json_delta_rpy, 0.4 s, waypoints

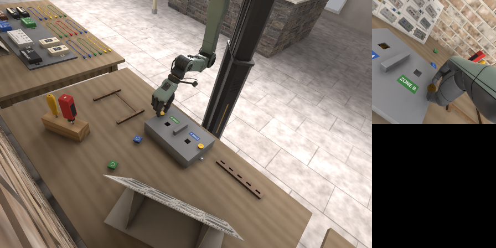R 295 361 85, 5 5 -100, 64 77 8, 17, tips 19 32 148, 20 83 151, 8 52 90, -13 49 79. Base. Camera 317 1163 835, -13 -69 -71, -99 2 17

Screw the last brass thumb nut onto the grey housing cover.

{"arm": {"position": {"x": -2.3, "y": 1.9, "z": -3.9}, "rotation": {"roll": 0.2, "pitch": 0.3, "yaw": -0.1}, "grip": 0.15, "thumb": {"thumb_x": 0.9, "thumb_y": -1.1, "thumb_z": 1.0}, "index": {"index_x": 0.7, "index_y": 0.6, "index_z": -0.1}, "middle": {"middle_x": 0.0, "middle_y": -0.3, "middle_z": -0.4}, "ring": {"ring_x": -0.1, "ring_y": -0.4, "ring_z": -0.6}}}
